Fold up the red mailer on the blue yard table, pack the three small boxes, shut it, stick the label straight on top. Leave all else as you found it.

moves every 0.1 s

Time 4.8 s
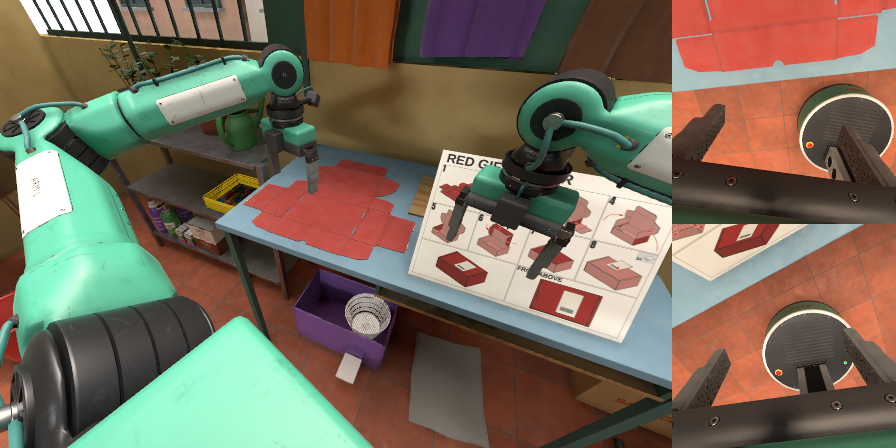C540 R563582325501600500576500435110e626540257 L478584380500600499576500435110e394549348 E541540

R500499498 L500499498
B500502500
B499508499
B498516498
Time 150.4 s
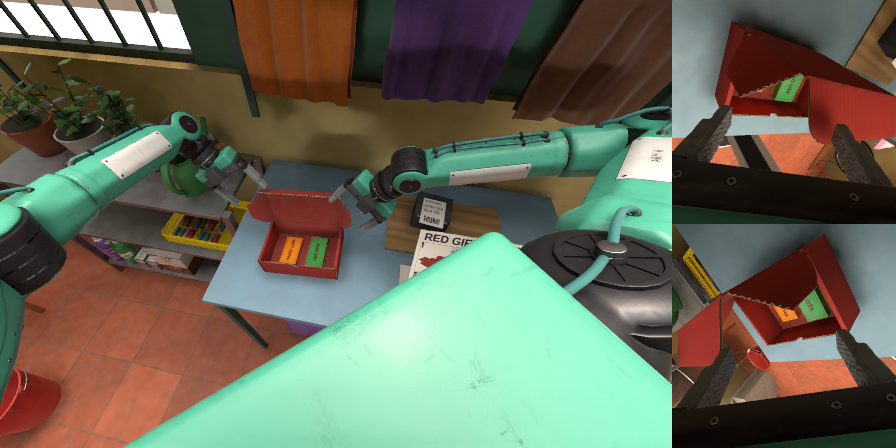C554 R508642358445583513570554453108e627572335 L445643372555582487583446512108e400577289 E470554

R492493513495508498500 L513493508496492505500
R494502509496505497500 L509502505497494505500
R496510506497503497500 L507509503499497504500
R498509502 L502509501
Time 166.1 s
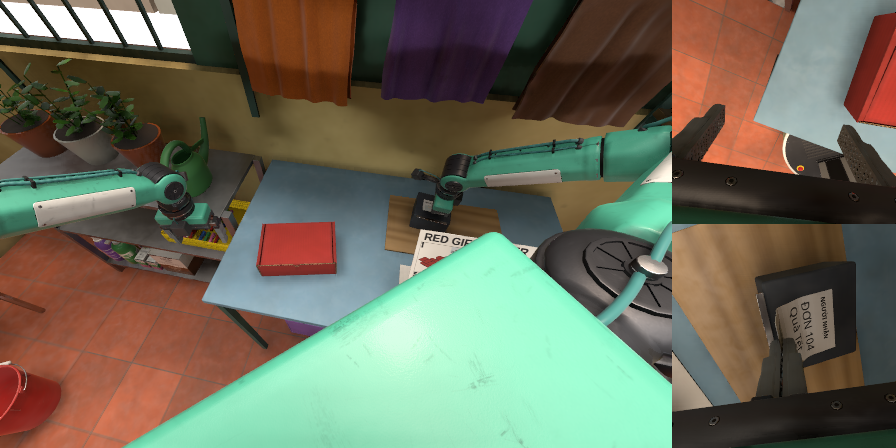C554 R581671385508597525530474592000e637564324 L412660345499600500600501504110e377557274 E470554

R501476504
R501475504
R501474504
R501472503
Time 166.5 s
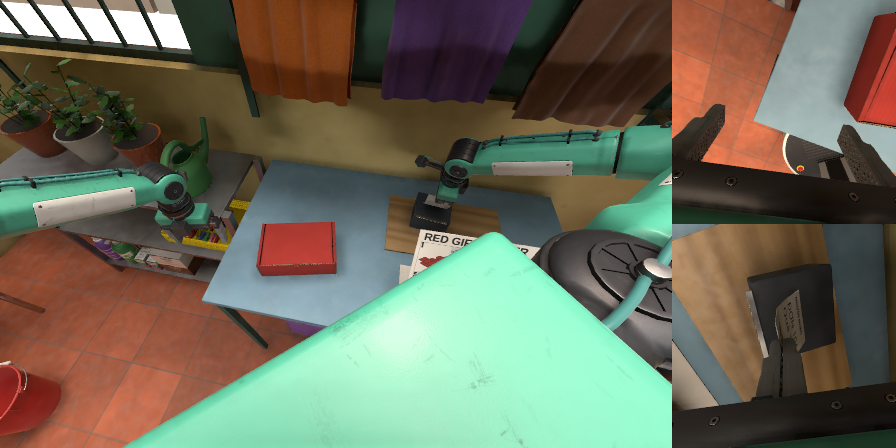C554 R582661387508597525530474592000e640563320 L412660346499600500600501504110e377557274 E470554

R500471502
R500473501
R500479500
R500488499
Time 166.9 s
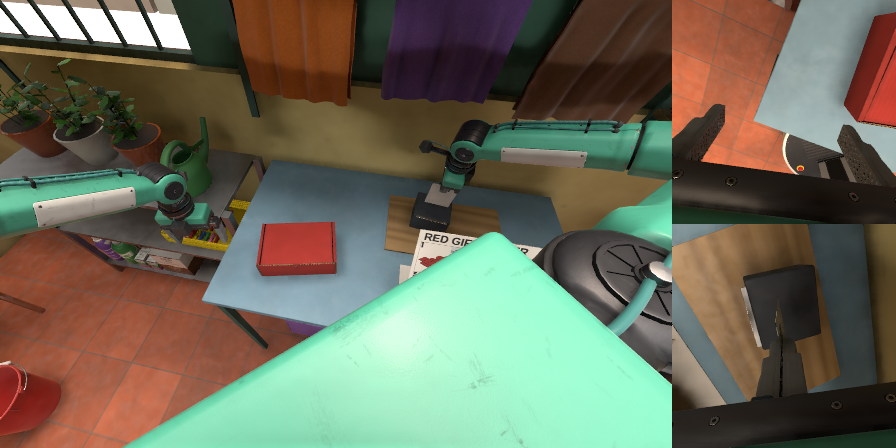C554 R582651388508597525530474592000e642562317 L412660346499600500600501504110e377557274 E470554

hold
hold
hold
R489500497502498500500
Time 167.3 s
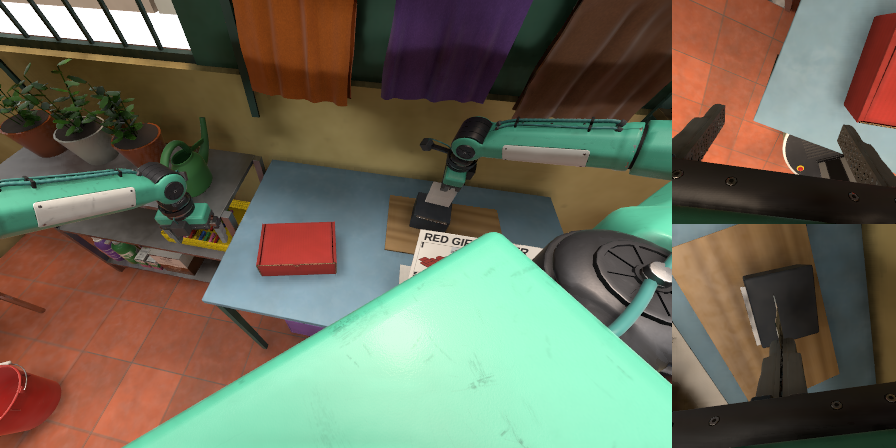C554 R582650388508597525530474592000e642562316 L412660346499600500600501504110e377557274 E470554

R476500494503497500500
R462501491505496500500
R454502489507495500500
R449502488507494500500
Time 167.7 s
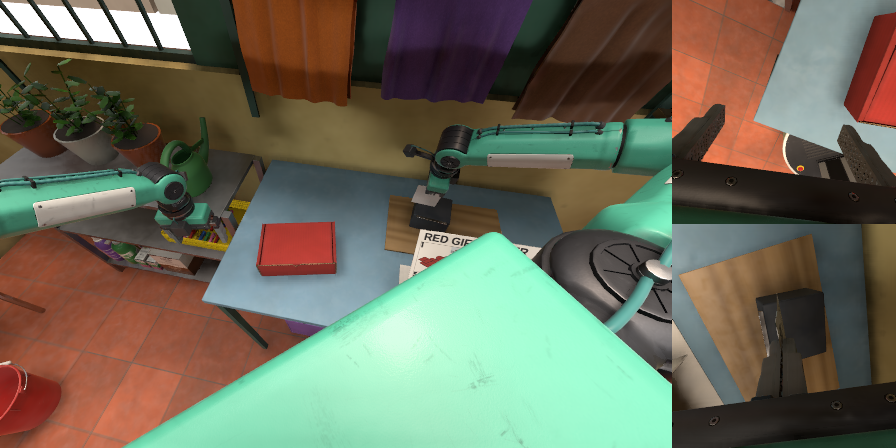C554 R568651386507595532525468591000e638563323 L412660346499600500600501504110e377557274 E470554

R448501487507494500500e476503533
R448500487508495500500e471503535
R449499488508495499500
R449500487507495499500
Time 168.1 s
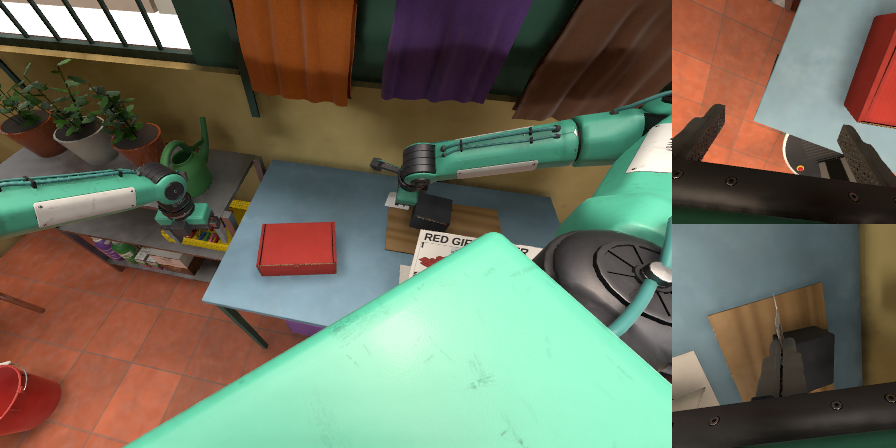C554 R547651381504591542518458589000e627564336 L412660346499600500600501504110e377557274 E470554

R448499487507495499500
R448499487508495499500
R449499488508495499500e453508534
R449499487508495499500
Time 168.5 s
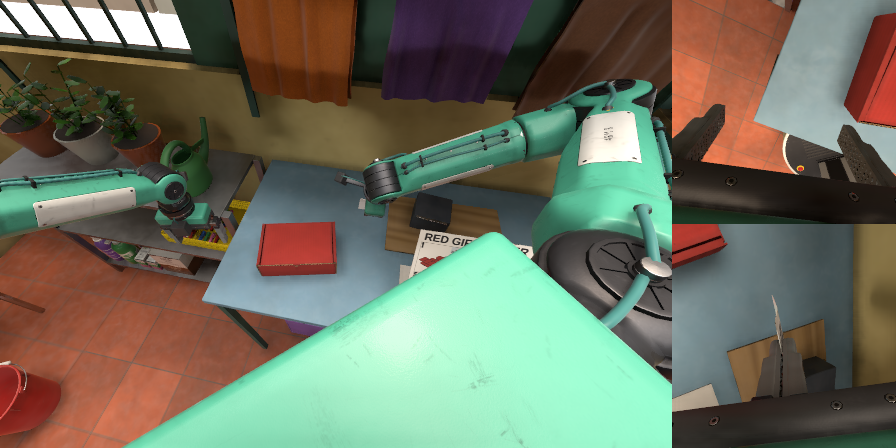C554 R525652375502586552511448585000e610568350 L412660345499600500600501504110e377557274 E470554

R448498487508495499500
R448500487508495499500
R448500487508495499500e441513522
R449503487507495498500e439513518
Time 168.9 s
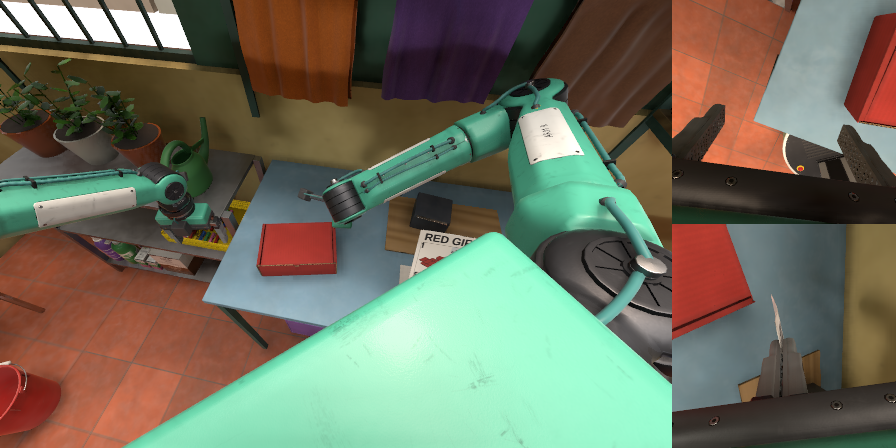C554 R504652370499579561504439579000e587574360 L412660345499600500600501504110e377557274 E470554

R450506488507495498500e439515513
R455510488507496499500e444516508
R460512489507497499500
R470510492505497499500
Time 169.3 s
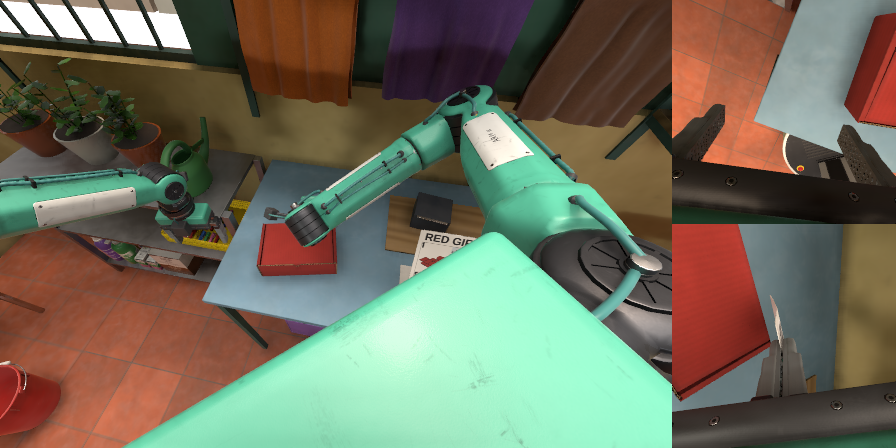C554 R485656366497573569499431573000e564580364 L412660345500600500600500504110e378557274 E470554

R480507494503498499500
R491503497
R497500498
hold
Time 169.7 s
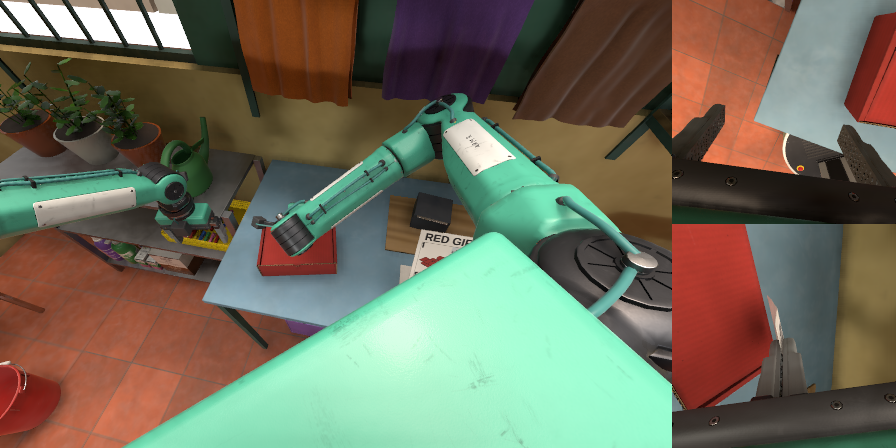C554 R479658364497571571497429571000e558583364 L412660345500600500600500504110e378557274 E470554

hold
R496507499500499500500
R492515498500498500500
R493518495
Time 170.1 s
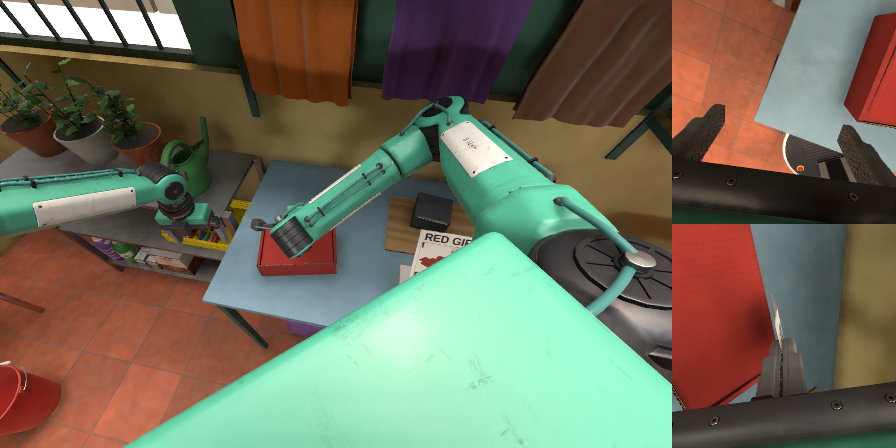C554 R478661364496571571496429571000e556585363 L412660345500600500600501504110e377557274 E470554

R497517492
R501516489
R502516487e492510497
R501515488
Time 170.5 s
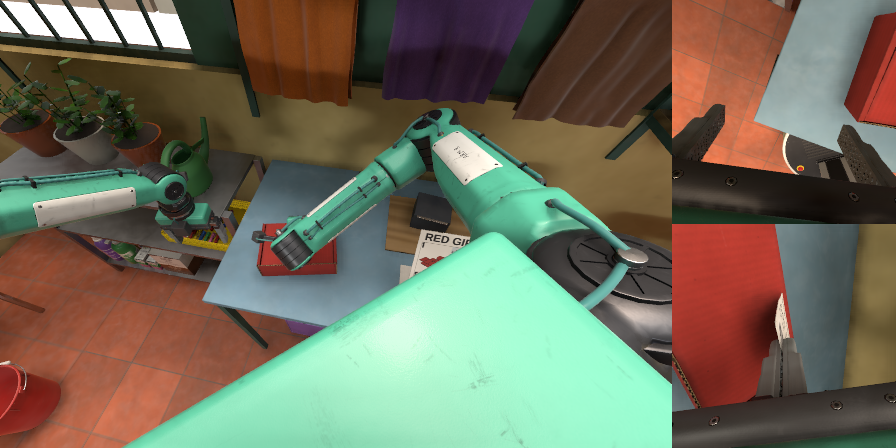C554 R477668360496571570496429571000e553589362 L412660345500600500600500504110e378557274 E470554

R500516489
R501517490
R501517491
R501516492
